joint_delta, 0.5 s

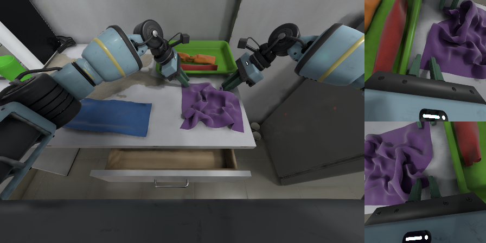R joints 122 41 -89 77 -62 68 -61, 627 -174 139, -1 58 -82, 100 0 -1, 20. L joints 114 12 -72 59 -84 72 -48, 657 -18 139, 0 -57 -82, -100 0 0, 23. Torso joints 241. Base. Head 0 57. Camera 232 0 498, 54 0 -84, 0 -100 0

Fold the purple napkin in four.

R501499498501496500503503 L495521501522501502501501 B500500500 E499499
